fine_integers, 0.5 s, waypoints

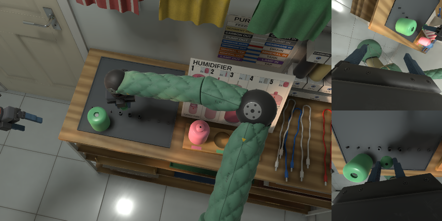R 696 17 135, 0 0 -100, 0 -100 0, 33. L 606 369 217, 0 -58 -82, 0 -82 58, 104. Base. Camera 147 -117 1330, 39 -3 -92, -8 -100 0
69571,1721,13485,31388,-63,-29,3338,60619,36911,21668,25235,9,-56,10375,0,0,0

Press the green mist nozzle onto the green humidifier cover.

67242,12752,16161,31416,-64,-25,24,60573,36942,21661,25240,7,-48,10375,-7,-8,2
